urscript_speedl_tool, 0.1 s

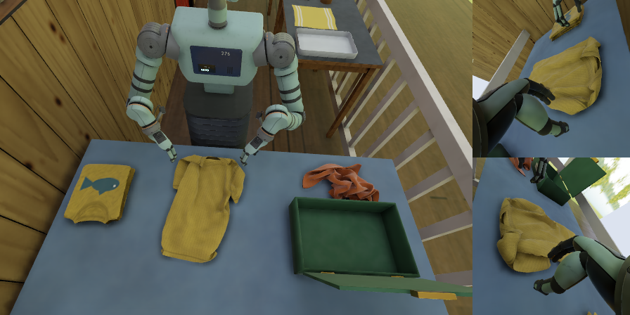R -224 787 504, 0 100 0, 67 0 -74, 47, tips 12 9 104, 17 69 105, 3 69 105. L 94 787 495, 1 100 0, 73 0 68, 47, tips 13 -10 105, 18 -69 105, 4 -69 105. Base. Camera 1697, 4 85 53, 100 -5 0

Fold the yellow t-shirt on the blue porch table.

speedl(in_tool([0.083, 0.016, 0.081, 0.00, -0.01, -0.31]), a=5) # right
rq_move(104) # right
set_thumb([0.000, 0.000, 0.000]) # right
set_index([0.000, 0.000, 0.000]) # right
set_middle([0.000, 0.000, 0.000]) # right
speedl(in_tool([0.086, -0.050, 0.082, -0.01, 0.03, 0.30]), a=5) # left
rq_move(105) # left
set_thumb([0.000, 0.000, 0.000]) # left
set_index([0.000, 0.000, 0.000]) # left
set_middle([0.000, 0.000, 0.000]) # left
set_base([0.000, 0.000, 0.00])
